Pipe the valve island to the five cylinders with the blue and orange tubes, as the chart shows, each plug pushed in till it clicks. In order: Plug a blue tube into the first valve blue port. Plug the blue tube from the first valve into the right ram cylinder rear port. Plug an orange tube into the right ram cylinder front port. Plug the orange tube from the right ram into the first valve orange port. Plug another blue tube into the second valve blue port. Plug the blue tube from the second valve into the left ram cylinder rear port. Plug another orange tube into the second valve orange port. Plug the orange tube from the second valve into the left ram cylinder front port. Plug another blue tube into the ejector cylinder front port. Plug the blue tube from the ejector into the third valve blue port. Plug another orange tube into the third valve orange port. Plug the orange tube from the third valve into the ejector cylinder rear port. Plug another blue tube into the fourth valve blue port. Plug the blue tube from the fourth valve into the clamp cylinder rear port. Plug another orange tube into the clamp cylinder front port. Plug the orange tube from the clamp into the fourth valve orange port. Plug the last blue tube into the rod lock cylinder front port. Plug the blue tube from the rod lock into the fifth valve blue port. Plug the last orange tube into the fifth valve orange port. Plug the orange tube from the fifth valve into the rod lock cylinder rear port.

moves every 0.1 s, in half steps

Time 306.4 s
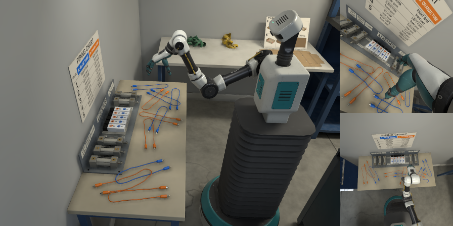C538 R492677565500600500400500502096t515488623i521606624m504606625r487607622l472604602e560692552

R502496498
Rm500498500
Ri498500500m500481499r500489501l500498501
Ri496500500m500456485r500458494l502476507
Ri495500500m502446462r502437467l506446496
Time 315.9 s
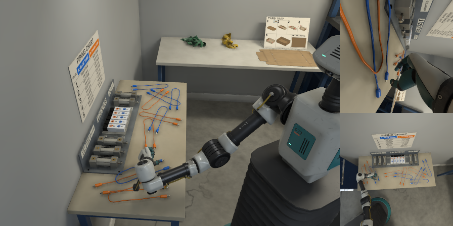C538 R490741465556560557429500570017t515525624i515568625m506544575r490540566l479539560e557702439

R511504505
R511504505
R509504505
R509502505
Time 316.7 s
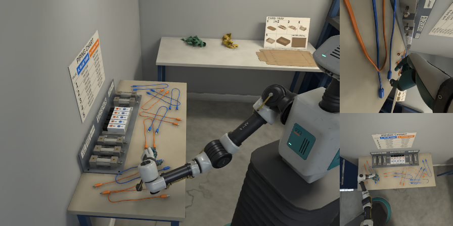C538 R492744467556560557429500570017t515525624i515568625m506544575r490540566l479539560e560706441

R509506505
R509506505
R509506505
R506508501
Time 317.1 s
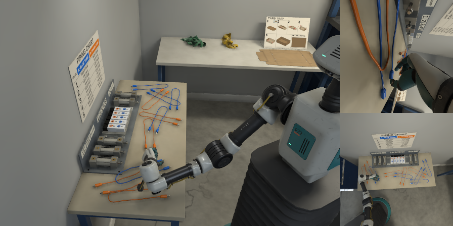C538 R494747468556560557429500570017t515525624i515568625m506544575r490540566l479539560e561707442

R504508502
R504508500
R504508500
R504510500
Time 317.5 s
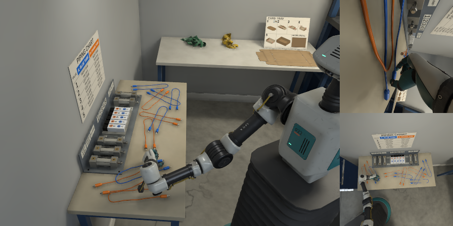C538 R494749468556560557429500570017t514525624i515568625m506544575r490540566l479539560e561707442

R504508500
R504496500
Rt502501500
hold
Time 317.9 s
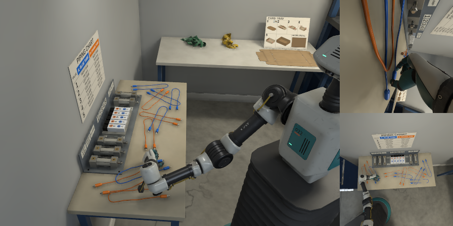C538 R494749468556560557429500570017t514525624i515568625m506544575r490540566l479539560e561707442

R502496500
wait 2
R502498498500498502500t501506500i500495500
hold
Ri500495500
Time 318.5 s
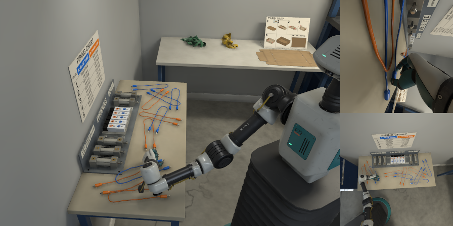C538 R494749468555560557428500570010t514529625i515565626m506543575r490540566l479539560e561707442

R504498500t501508498i501492498m500500499r500501499l500500499
Rt502516495i502484495m500500497r500500497l500500497
Rt503520493i504480493
Rt502517494m500500497r500500497l501500497
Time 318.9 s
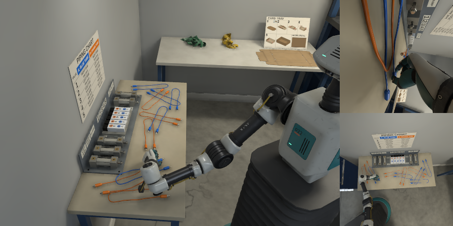C538 R494749469555560558428499570000t515536623i516559624m506543572r490540563l479539557e561707442

Rm500500497r500500497
Ri502483493m500500497r500500497l501501498
Ri502482493m500500497r500500497l500500498
Rt503516494m500500497r500500497l500500498
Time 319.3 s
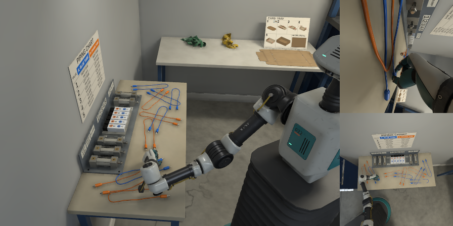C538 R494749468555560558428499570000t514537623i516558624m506544568r491540560l479540554e561707442

hold
Rm500500497r499501498l500501498
hold
Rt504516494m500500497
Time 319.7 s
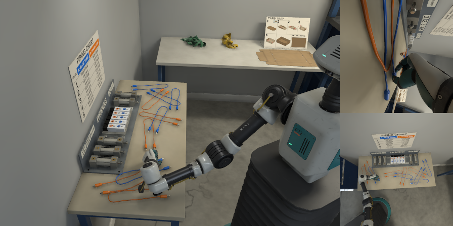C538 R494749468555560558428499570000t514537623i517558624m506544565r490541557l479541552e561707442

Rm500501498r500501499l500501499
hold
hold
Rr500502499
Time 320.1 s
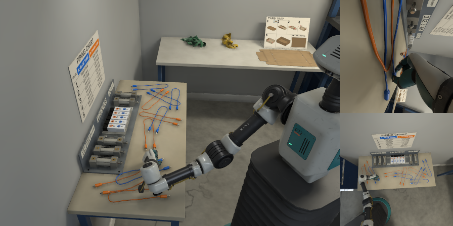C538 R494749468555560558428499570000t515537623i517558624m506545563r490541557l478542551e561707442

hold
hold
hold
R502484496
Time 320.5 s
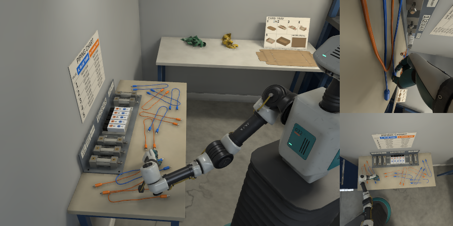C538 R494749468555560558428499570000t515537623i517558624m506545563r490543556l478542551e561707442

R499464494
R494430487t503514496i502485495
R491406477t502507498i500491497m500501499
R485388457500498500500t502506499i500493498
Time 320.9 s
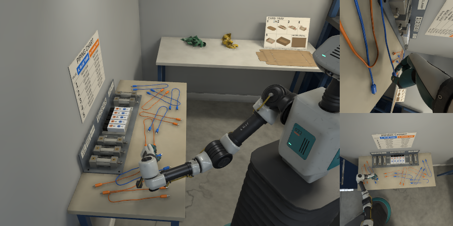C538 R492735465555561557428499569002t516535624i516558625m507545562r490543556l478542551e560706441

R482386444t502508497
R477388434502494498500t501508497i501494498
R474390428502488498500
R474392426502482498500
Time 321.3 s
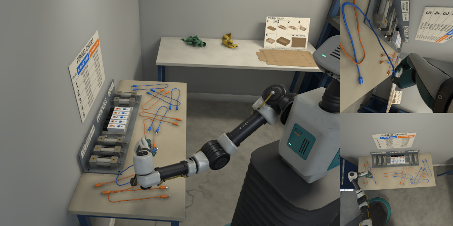C538 R486713452552560561424500565003t516535624i516559625m507546562r490543556l478542551e554698432

R476392426504478498500
R478388430506474497500
R481386438506470497500
R489378451506466497500t500508498
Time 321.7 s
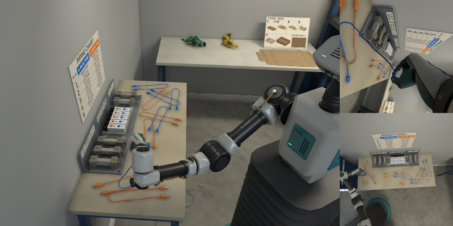C538 R481691439541557572413500549003t516535624i516559625m507546562r490543556l478542551e551688422

R496374466506466497500t500509498i501491497
R502368482508464497500t500508498i501492498
R505366491508464497500t501508498
R508368497508466497500
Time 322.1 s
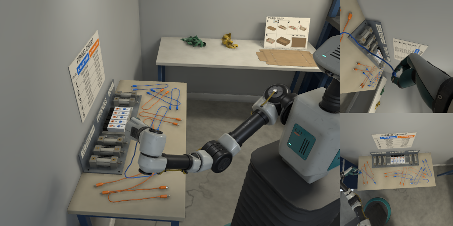C538 R480666436523552582404500527003t515535624i516559625m507546562r490543556l478542551e551683417

R508368497508468499500
R508366497506470499500
R508366499506472499500
R508368499506476499500
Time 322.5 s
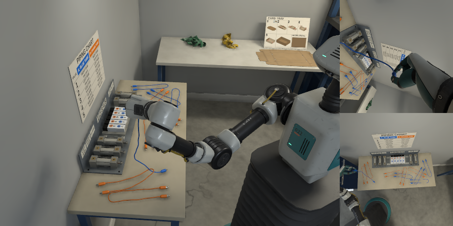C538 R480639436506549587400500507003t515534624i516559625m507546562r490543556l478542551e548673413

R508372499504480500500t501510497i502490497
R506384499502486502500t501508497i501492497
R504402500502492502500i501493497
R504432500t501510497i501491497
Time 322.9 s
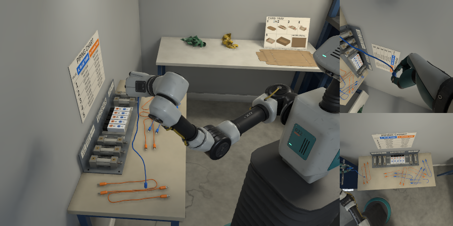C538 R480618436498547588400499498003t515534624i516559625m507546562r490543556l478542551e545658411

R504454500t501508498i501493498
R504478500
hold
hold
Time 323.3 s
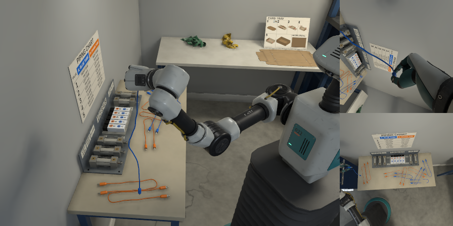C538 R480615436498547588400500498003t515535624i516559625m507546562r490543556l478542551e544654411

hold
hold
hold
R506496497
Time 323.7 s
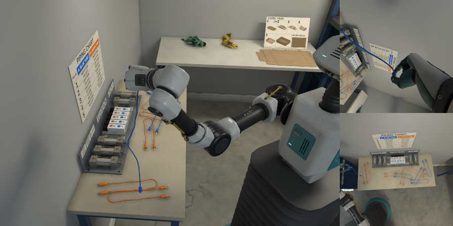C538 R481615436498547588400499498003t515535624i516559625m507546562r490543556l478542551e544654411

hold
hold
hold
hold
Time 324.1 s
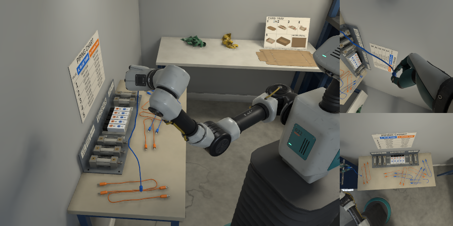C538 R481615436498547588400499498003t515535624i516559625m507546562r490543556l478542551e544654411

hold
hold
hold
hold
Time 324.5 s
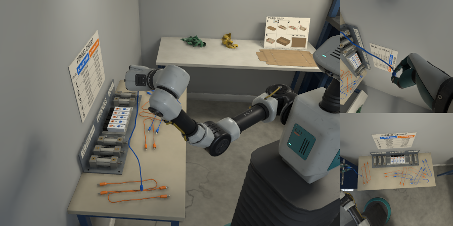C538 R481615436498547588400499498003t515535624i516559625m507546562r490543556l478542551e544654411

hold
hold
hold
hold
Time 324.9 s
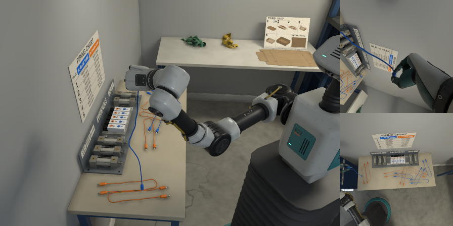C538 R481615436498547588400499498003t515535624i516559625m507546562r490543556l478542551e544654411

hold
hold
hold
hold
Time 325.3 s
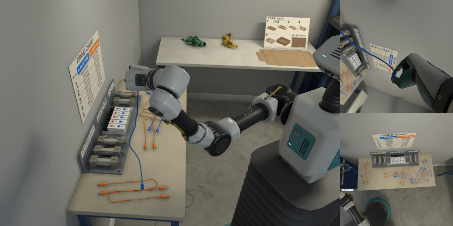C538 R481615436498547588400499498003t515535624i516559625m507546562r490543556l478542551e544654411

Rt499508498
hold
hold
hold
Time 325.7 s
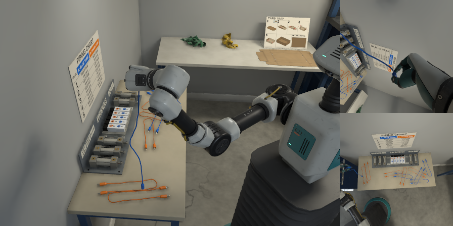C538 R481615436498547588400499498003t514535624i516559625m507546562r490543556l478542551e544654411

Rt502508497
hold
hold
hold
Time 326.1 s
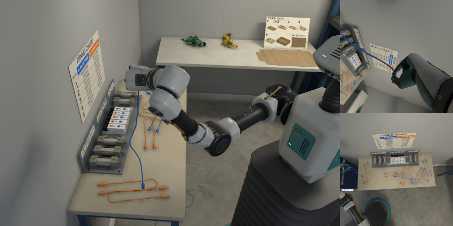C538 R481615436498547588400499498003t514535624i516559625m507546562r490543556l478542551e544654411

hold
hold
hold
hold
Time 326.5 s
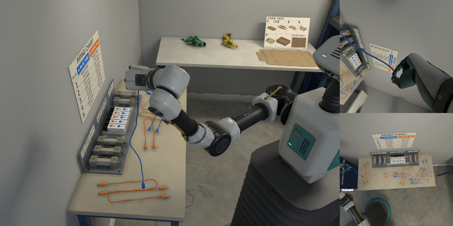C538 R481615436498547588400499498003t514535623i516559625m507546562r490543556l478542551e544654411

hold
hold
hold
hold
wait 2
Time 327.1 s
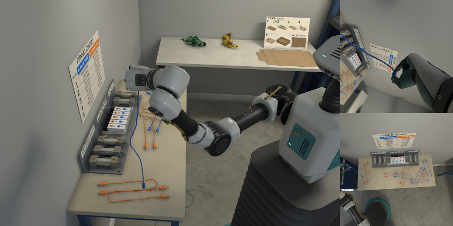C538 R481615436498547588400499498003t514535623i516559625m507546562r490543556l478542551e544654411

hold
hold
hold
B500496500
B499488500
